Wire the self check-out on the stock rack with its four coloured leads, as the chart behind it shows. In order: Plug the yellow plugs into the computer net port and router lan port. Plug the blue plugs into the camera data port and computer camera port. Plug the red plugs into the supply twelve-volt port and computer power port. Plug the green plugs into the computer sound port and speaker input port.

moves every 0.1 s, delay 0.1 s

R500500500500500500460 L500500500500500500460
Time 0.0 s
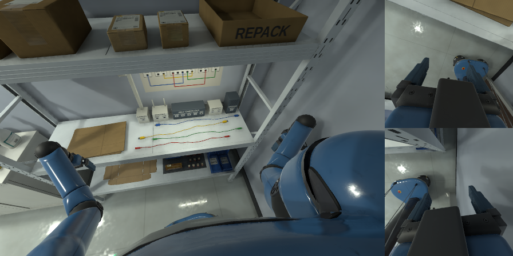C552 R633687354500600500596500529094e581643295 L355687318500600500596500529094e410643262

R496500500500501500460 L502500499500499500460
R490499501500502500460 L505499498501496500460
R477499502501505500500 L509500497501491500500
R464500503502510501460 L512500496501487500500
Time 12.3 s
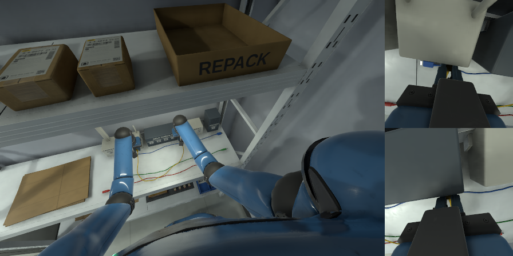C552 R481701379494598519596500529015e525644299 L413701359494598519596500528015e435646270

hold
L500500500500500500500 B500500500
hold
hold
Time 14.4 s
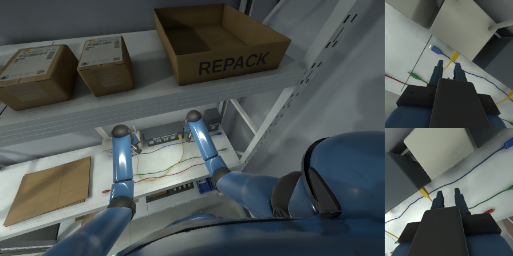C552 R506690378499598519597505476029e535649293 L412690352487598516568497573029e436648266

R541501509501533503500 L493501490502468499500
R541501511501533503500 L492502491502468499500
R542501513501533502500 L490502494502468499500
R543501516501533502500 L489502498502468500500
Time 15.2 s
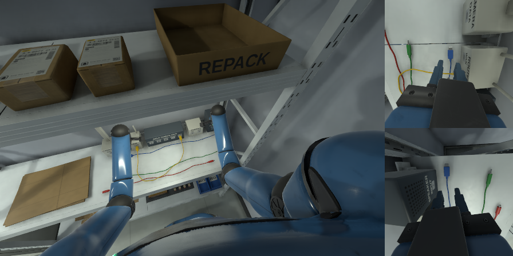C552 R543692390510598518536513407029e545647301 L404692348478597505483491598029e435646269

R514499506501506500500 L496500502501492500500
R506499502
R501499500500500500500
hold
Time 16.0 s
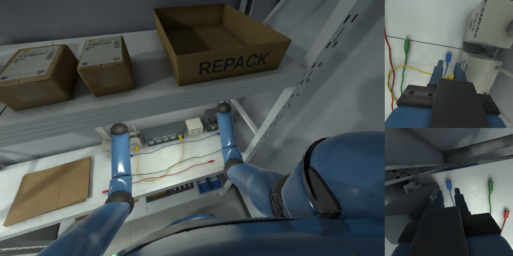C552 R549694393511598517527514405029e546646303 L402694350478597504472490596029e434646270

R498524506 L499524503
R498528506500499501500 L500528504
R498524503 L500524503
R500518500500500500500 L500518501
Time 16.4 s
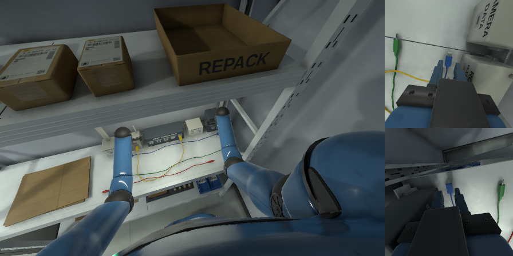C552 R548705394509598517528514405029e546645304 L402705351477597503472490595029e434645271

R500514500 L500513500
R500509500 L500508499
L500503500
R500501500
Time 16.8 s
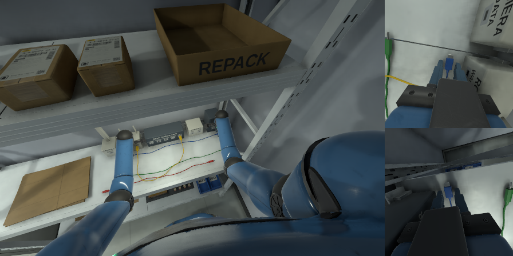C552 R548708394510598517528514405029e546645304 L402708351477597503472490595029e434645271

hold
R500500500500500500471 L500500499500500501471
hold
hold
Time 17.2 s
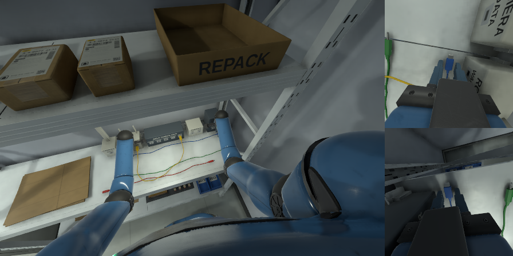C552 R548708394510598518528514405024e546645305 L402708351477597503472490595022e434645271

hold
hold
hold
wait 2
R500493499 L500494500
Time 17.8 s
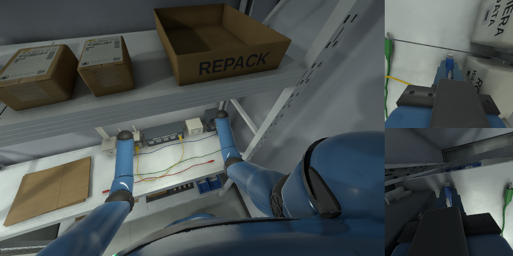C552 R548708394510598517528514405017e546645305 L402708351477597503472490595017e434645271

R500485497 L501487498
R502473488 L503477492
R501465476500498500500 L504469483500501500500
R494469460499490500500 L505469468500508500500
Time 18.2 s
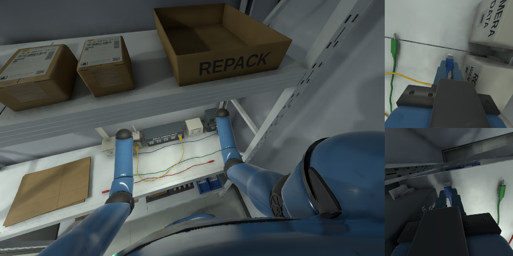C552 R549700390510598518528514405017e547648298 L403701348477597504472489595017e436648266

R483479448498481499500 L504475456499517500500
R469490447497475498500 L500486456498525500500
R458497452497470497500 L494495463498529500500
R450500459497468497500 L490500472498531500500
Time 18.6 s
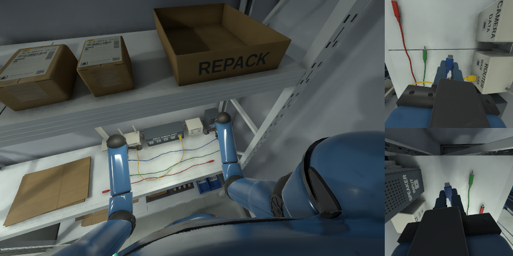C552 R538692370506598518556511418017e544655281 L403692332479597510501490600017e438654250

R444501465498467498500 L488501480498532500500
R441502471499466499500 L486501486498532500500
R439501476499466499500 L485500489499532501500
R436500481500466500500 L484500493500532501500
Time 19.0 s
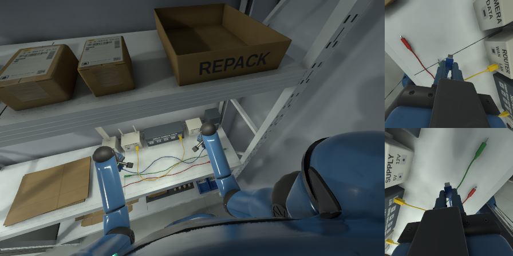C552 R515692355501598518589507455017e542656273 L398692323485598516547492588017e438656242

R435500486500467501500 L482500497500531500500
R434501492500468500500 L479501503500531500500
R433501500500469500500 L477503510500531501500
R436507510500473501500 L475509520500529501500
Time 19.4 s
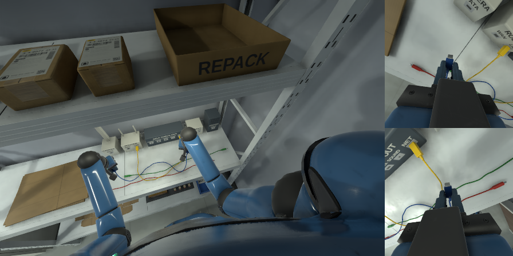C552 R483692351493598516600506507017e533654279 L388693324495597522586493551017e433655246

R442513518500478501500 L474515528500525500500
R455516523500487501500 L479515530500515500500
R469515526501495501500 L486511528
R482509522 L492506522
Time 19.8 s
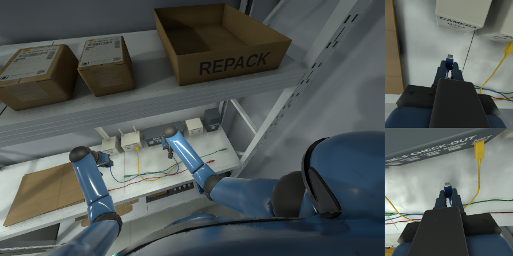C552 R465698358489598514596507528017e521647290 L380699334501597522596492529017e424649257

R491502516 L496501514
R496500508 L499499506
hold
hold
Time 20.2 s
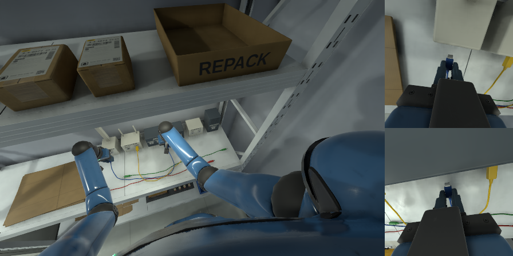C552 R460700364488598515596507528017e518644294 L377700340501597522595493529017e422648261

R500499500
L500500500500501500500
hold
R499500502499500500500 L499499502
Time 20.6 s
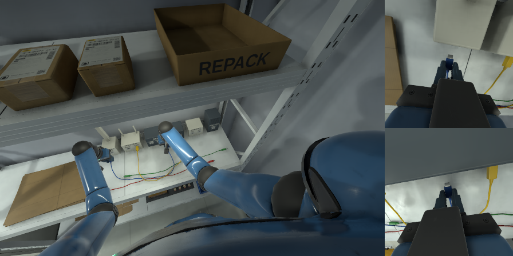C552 R461700364488598515596507528017e518644294 L378700340501597523596493528017e422648261

R498500506497500499500 L498499506
R497499510497500499500 L498500509
R497499511498500500500 L497500511
R498500510 L497500511
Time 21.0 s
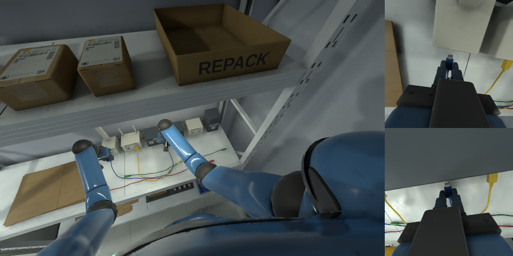C552 R459700368489599512596507528017e516641299 L377700343501597522596493528017e420646264

R498499509 L498499509
R497499509501500500500 L498499509
R497500510 L497500511
R496500513502500501500 L496500512502500501500
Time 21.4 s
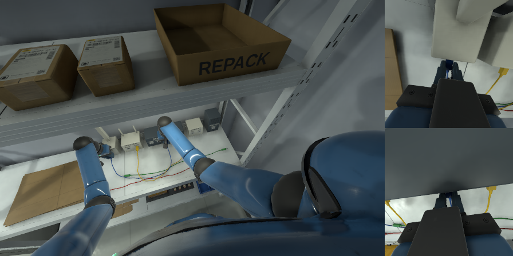C552 R458700371489599511596507528017e513638303 L376700347501598522596493528017e418643269

R496500515503500501500 L495500514503500501500
R495500515 L494500515504500501500
R496500513503501501500 L495500514
R497500510503501501500 L496499510
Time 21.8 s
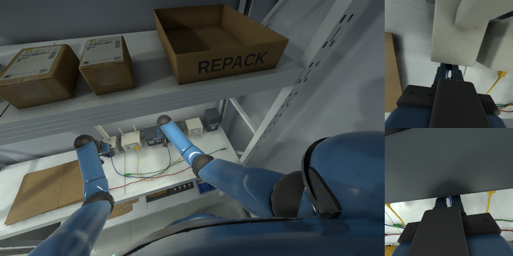C552 R457700374489599511596507528017e512637306 L375700350502597523596492528017e417642271

R499500504501500501500 L498499504501499501500
R500500501 L499499501
L499499501501500501500
hold
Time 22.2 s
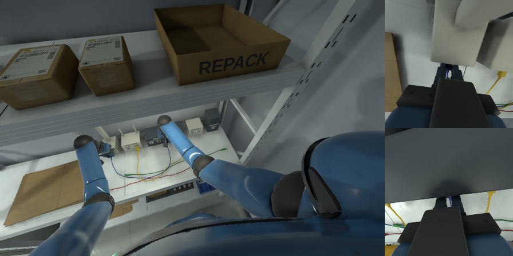C552 R458700372489599511595508529017e514638302 L376700348501598522596493528017e419643268

hold
R500500500500500500500 L500500500500500500500 B500500500
hold
hold
